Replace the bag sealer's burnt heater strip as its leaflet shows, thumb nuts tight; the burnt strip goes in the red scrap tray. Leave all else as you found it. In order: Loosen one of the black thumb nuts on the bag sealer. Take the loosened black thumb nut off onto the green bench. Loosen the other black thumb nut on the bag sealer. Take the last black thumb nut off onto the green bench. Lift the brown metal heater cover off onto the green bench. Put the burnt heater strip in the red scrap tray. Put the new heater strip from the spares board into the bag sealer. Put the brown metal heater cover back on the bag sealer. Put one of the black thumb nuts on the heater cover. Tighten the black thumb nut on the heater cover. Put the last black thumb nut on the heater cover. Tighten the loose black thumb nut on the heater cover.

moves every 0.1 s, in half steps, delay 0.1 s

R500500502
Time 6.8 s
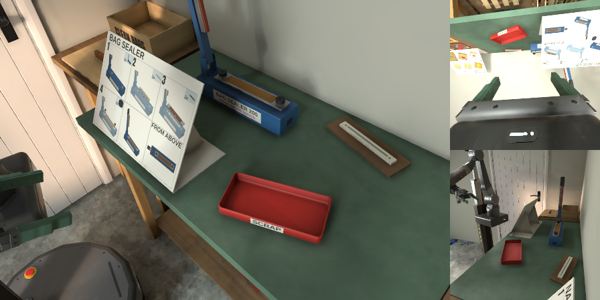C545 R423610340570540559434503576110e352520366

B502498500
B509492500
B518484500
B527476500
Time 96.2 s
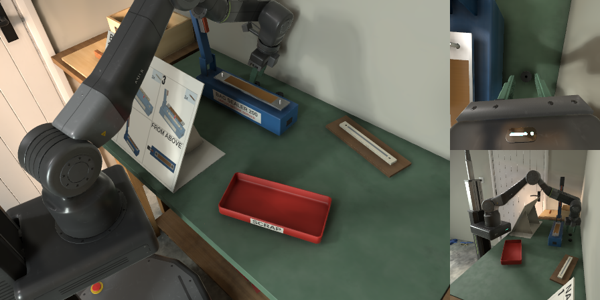C545 R512673508476595517558500582045e466570447

R503436427486510481500
R494450413485512483500
R483458408485512483500
R475466417487510483500
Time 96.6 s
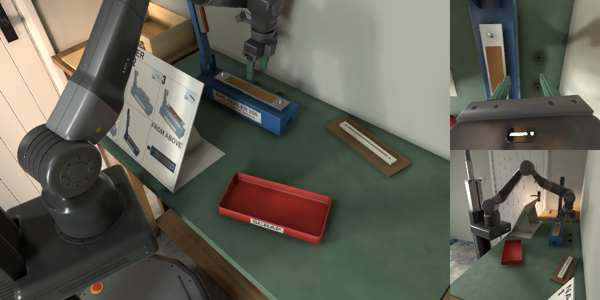C545 R512660492490599508565501576062e459554438

R471472433489508485500
R476480452490506490500
R482486468493504494500
R492494482
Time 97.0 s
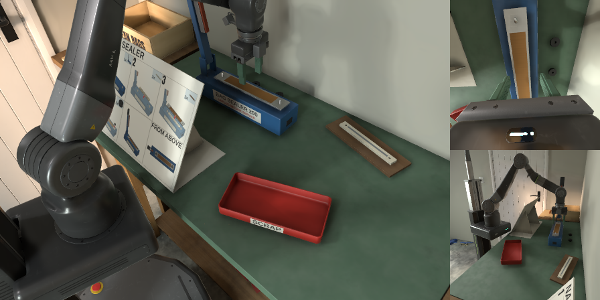C545 R507655480500600501569500573062e450543430

hold
hold
R498498498
hold
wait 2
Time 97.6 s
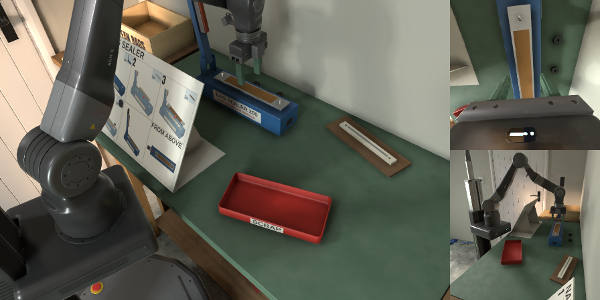C545 R506655478500600500569500572062e449541429

hold
R498516498
R498532498
R498536498
R500532498
R500524498
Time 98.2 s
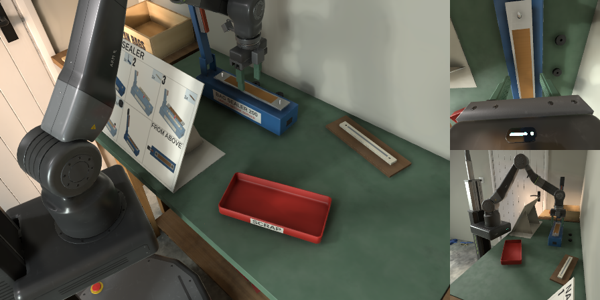C545 R506660478500600500569500572062e451543431

R498518498
R498510498
hold
hold
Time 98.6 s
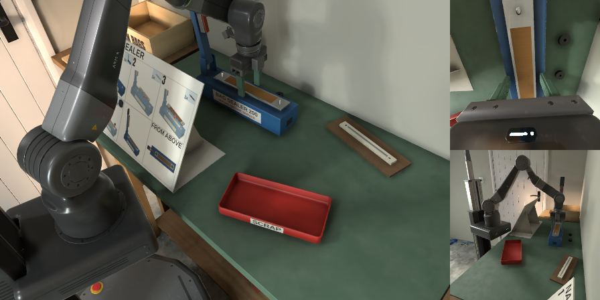C545 R506665478500600500569500572062e452545433

R498498498500500500473
hold
hold
hold
hold
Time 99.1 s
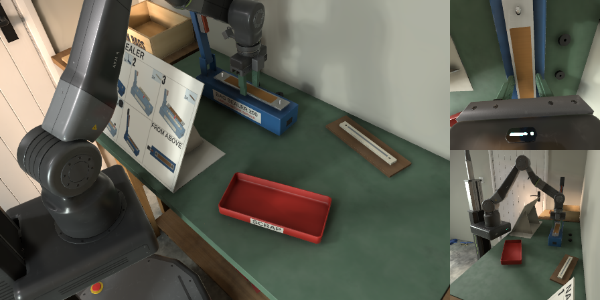C545 R506665478500600500569500572043e452546433

hold
hold
R500498498500500498490
hold
R498498498500500500500
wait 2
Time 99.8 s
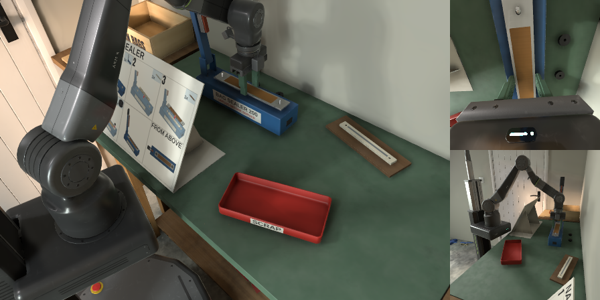C545 R506665478500600500569500572043e452545433

hold
R498476498
R495458493
R476466470
R452490445
R441518432
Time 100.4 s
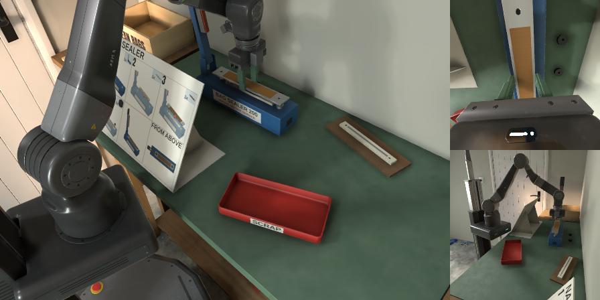C545 R504660476500600500569500572043e449541429

R440542428
R446564435
R456574448
R469574465
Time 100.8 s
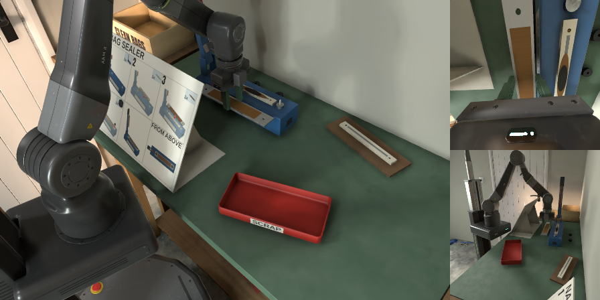C545 R492668462500600500569500572043e446537426

R484564480
R494548491
R497532495
R498514498
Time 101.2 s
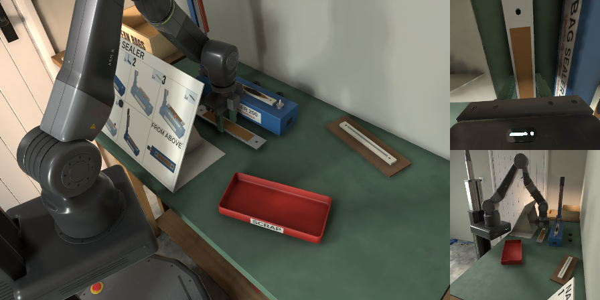C545 R488682457500600500569500572043e449543432

hold
hold
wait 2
R498498498500502500515
hold
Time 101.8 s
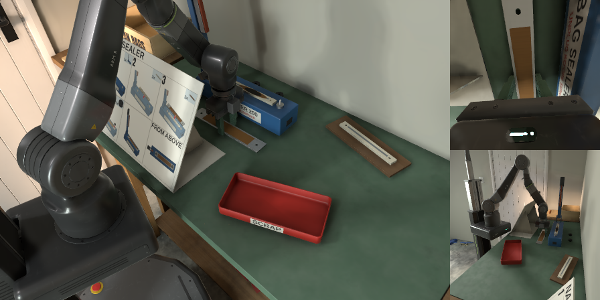C545 R487684457500600500569500572043e450544433

hold
hold
hold
hold
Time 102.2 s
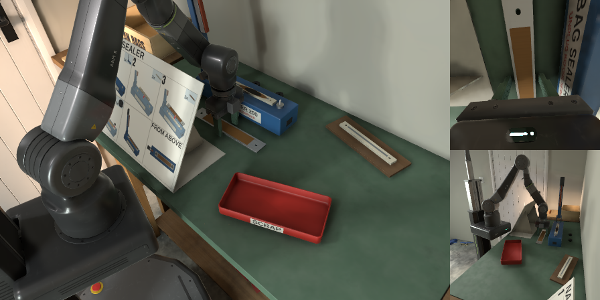C545 R487684457500600500570500572058e450544433

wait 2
R500480498
R500458498500500500482
R502432502
R507416508500498500500
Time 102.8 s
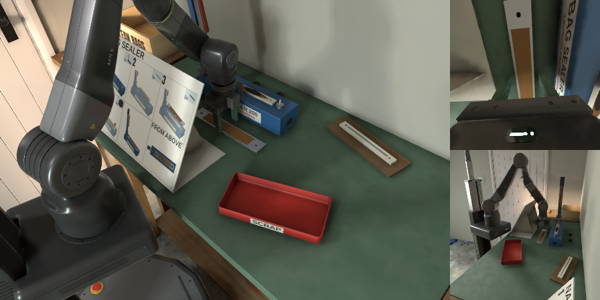C545 R488678457500600500570500572058e449542430

R520414523
R535424538
R548440553
R554456563
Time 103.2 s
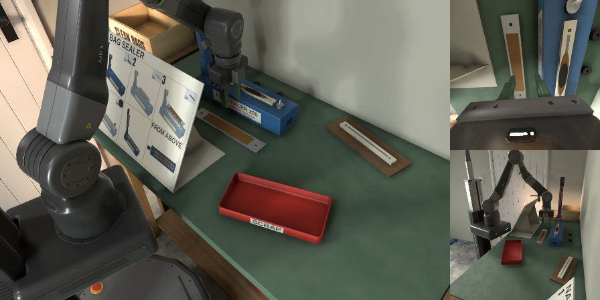C545 R493661463500600500569500572040e444535423

R553472560
R544484552
R533490538
R521494525
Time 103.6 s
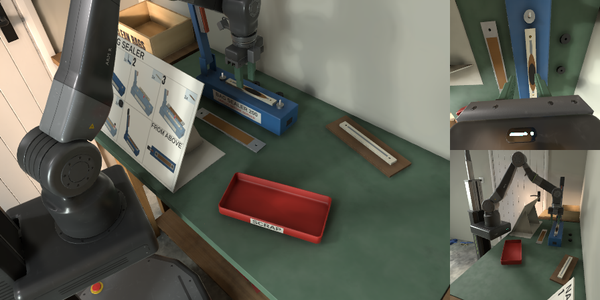C545 R504656476500600499569501573040e448540428

R510496510
hold
hold
hold
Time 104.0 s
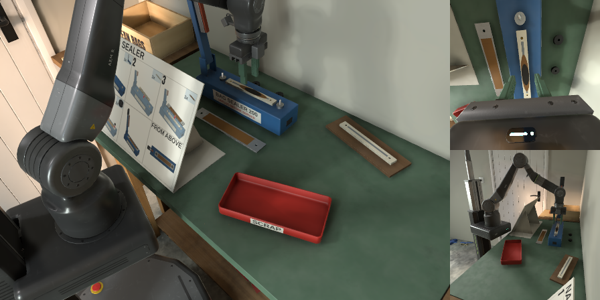C545 R506655478500600500569500573040e450542430

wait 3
R500516498
R500536498
R500542498
R498536498
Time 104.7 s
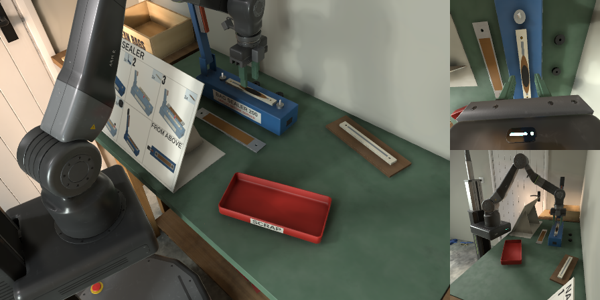C545 R506659478500600500569500572040e451543431

R498528498
R498522498
hold
hold
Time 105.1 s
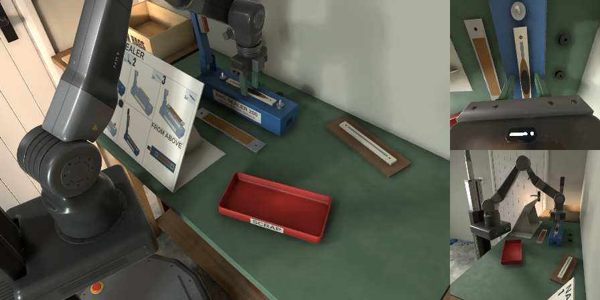C545 R506666478500600500569500572040e453546434

R498498498502500498473
hold
R498498498500500500500
R500498498
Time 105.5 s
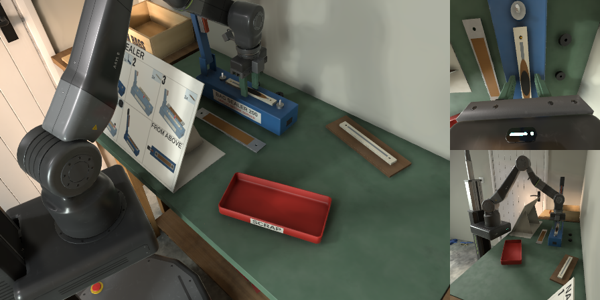C545 R506667478500600501569499572040e453546434

hold
hold
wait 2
R499480496500498500490
R500462490
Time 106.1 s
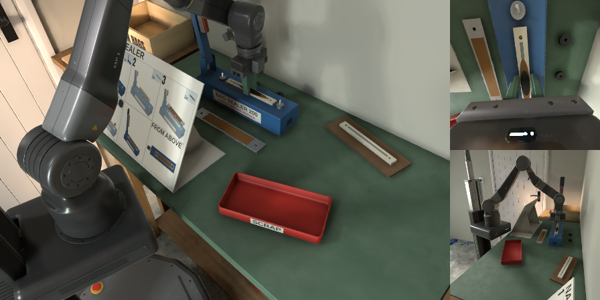C545 R506666478500600500569500572021e453546434

R502452464500494500500
R506458434500492500500
R509478410500490500500
R509502400500490500500
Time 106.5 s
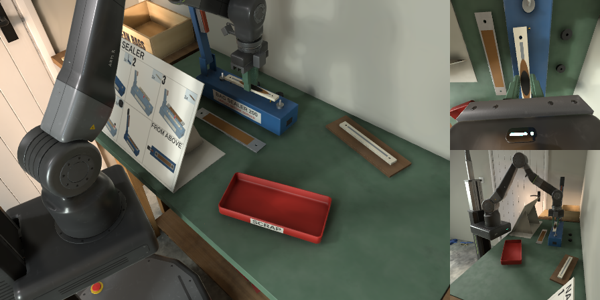C545 R507658471500600500566500575021e450540427

R510514398500490500500
R510516398500490500500
R510518398498490500500
R510518398498490500500
